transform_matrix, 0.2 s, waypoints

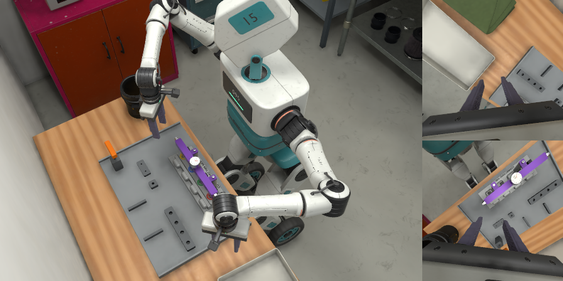R 428 -72 239, 0 1 -100, 68 73 0, 60. L 427 426 208, 0 0 -100, 74 -67 0, 50. Base. Camera 652 873 1464, -24 -53 -81, -88 47 -5
right matrix: -0.732 0.681 -0.003 0.428 0.681 0.732 0.007 -0.072 0.007 0.003 -1.000 0.239; gripper: 0.060
left matrix: 0.672 0.741 -0.002 0.427 0.741 -0.672 0.000 0.426 -0.002 -0.001 -1.000 0.208; gripper: 0.050
base: 0.000 0.000 0.000

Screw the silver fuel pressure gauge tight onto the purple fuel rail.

right matrix: -0.736 0.677 -0.003 0.429 0.677 0.736 0.002 -0.074 0.004 0.000 -1.000 0.240
left matrix: 0.672 0.741 -0.002 0.428 0.741 -0.672 0.000 0.426 -0.002 -0.002 -1.000 0.208
